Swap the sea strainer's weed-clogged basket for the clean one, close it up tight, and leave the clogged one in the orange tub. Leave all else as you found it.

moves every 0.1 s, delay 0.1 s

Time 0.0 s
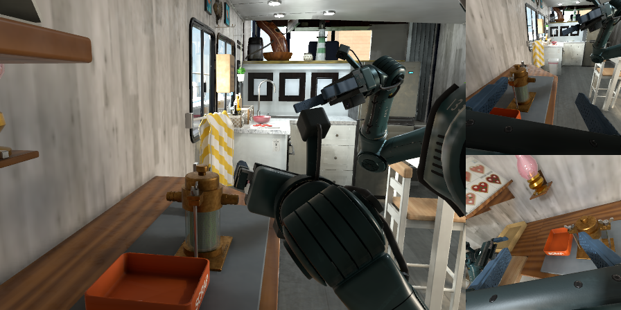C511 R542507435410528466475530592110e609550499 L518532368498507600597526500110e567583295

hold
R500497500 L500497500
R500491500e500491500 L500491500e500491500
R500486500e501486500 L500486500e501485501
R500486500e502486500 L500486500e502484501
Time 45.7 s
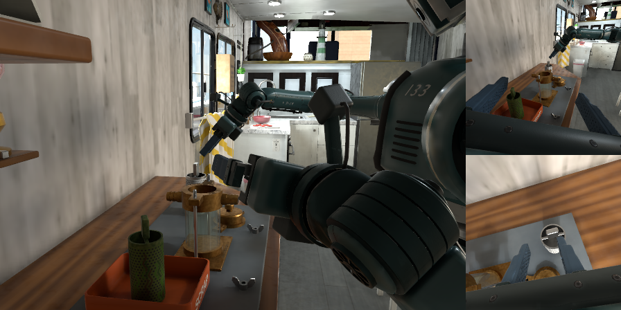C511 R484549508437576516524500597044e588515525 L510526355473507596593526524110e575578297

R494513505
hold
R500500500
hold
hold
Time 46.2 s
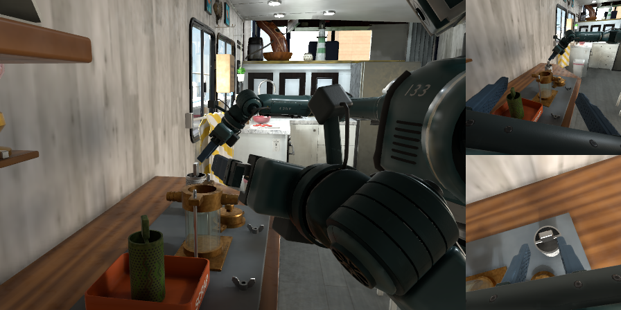C511 R482553510437576516525500597044e587517524 L510526355473507596593526524110e575578297

R500501502500497500500
R498502504500494500495
R493508506500495500500
R488514505500498500496
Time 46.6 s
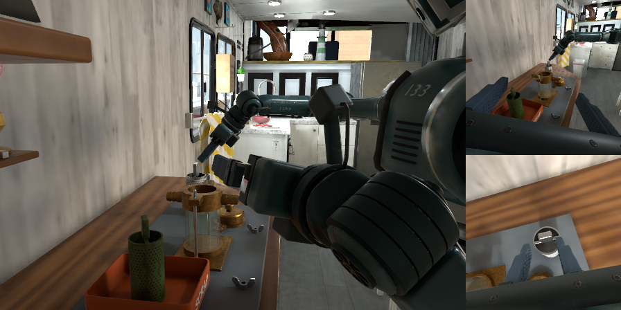C511 R481554511437576513520500598039e588517525 L510526355473507596593526524110e575578297

R487516502
R489513501
R492509502
R494507501e495499498
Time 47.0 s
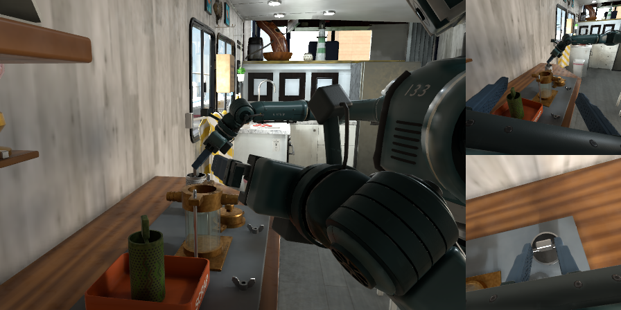C511 R476560513437576512520500598035e584519523 L509526355473507596593526524110e575578297

R496505501
hold
hold
R500499500500500500464
hold
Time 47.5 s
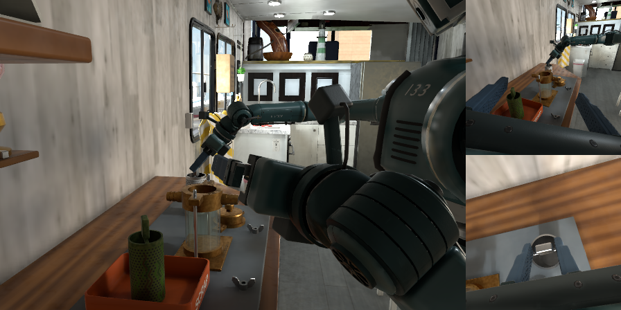C511 R475562513437576513520500598035e583519523 L510526355473507596593526524110e575578297

R500500500
hold
hold
hold
R500490500
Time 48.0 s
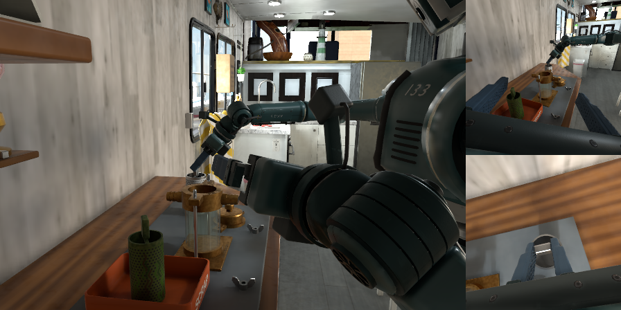C511 R475562513437576513520500598025e583519523 L510526355473507596593526524110e575578297

R500479500
R500466500
R500459500
R499453500
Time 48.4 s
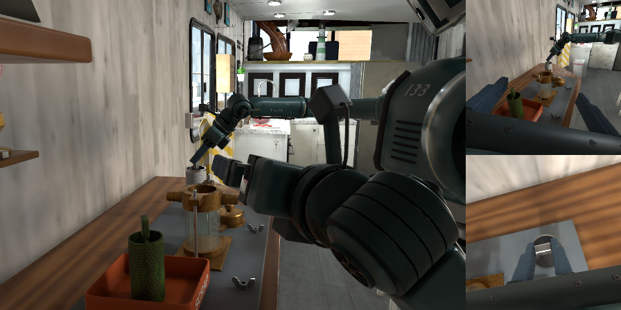C511 R475554513437576513520500598025e583517523 L509526355473507596593526524110e575578297

R499450500
R500449500
R500450499
R500450495e491478494
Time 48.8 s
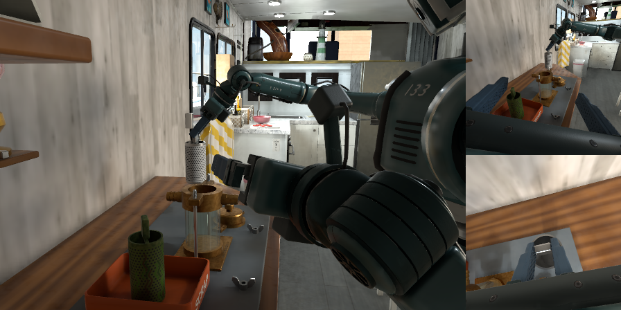C511 R475533513437576512519500598025e581510522 L509526355473507596593526524110e575578297

R501452489
R504460477
R505470465
R506482457
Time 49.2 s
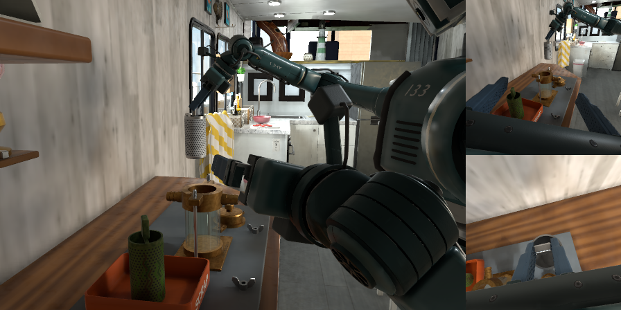C511 R476514508437576512519500598025e577502519 L510526355473507596593526524110e575578297

R507492453
R508499450500499500500
R508500451
R508500450
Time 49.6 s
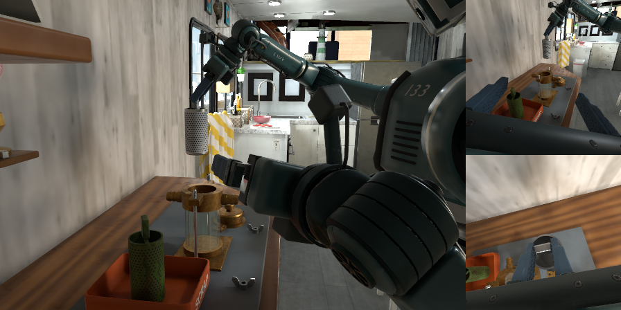C511 R478509488437576512519500598025e572498516 L509526355473507596593526524110e575578297

R508501450e483490485
R508501450e483490484
R508501450500499500500e481490481
R508502453
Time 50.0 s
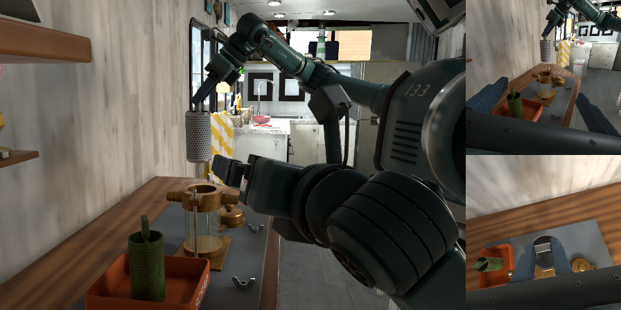C511 R481510467437576512519500598025e565495510 L509526355473507596593526524110e575578297

R507505458
R505513470
R503521482
R501522493
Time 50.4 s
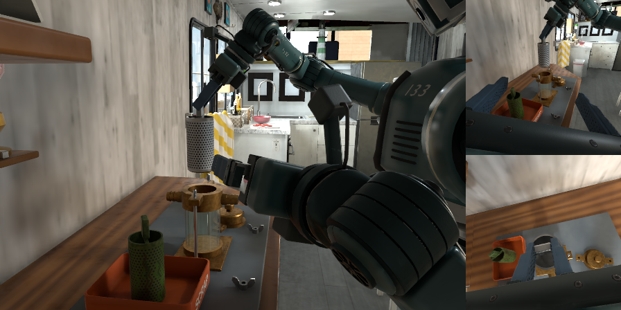C511 R483512449437576512518500598025e557492503 L509526355473507596593526524110e575578297

R500518499
R501510500
R501503500
hold
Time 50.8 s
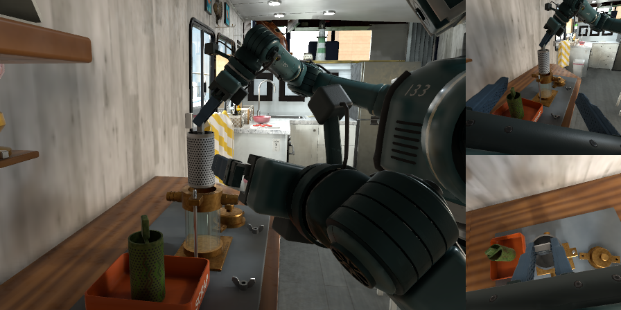C511 R483520448437577511518500598025e556496503 L509526355473507596593526524110e575578297

hold
R500505500
R501510499
R501513499
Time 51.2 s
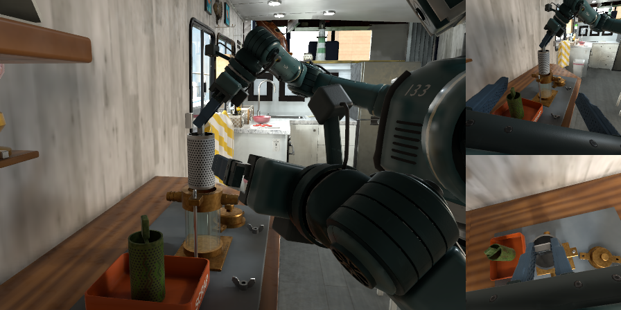C511 R483521448437577511518500598025e556496503 L510526355473507596593526524110e575578297

R500514500
R500520501
R500527501
R500534500
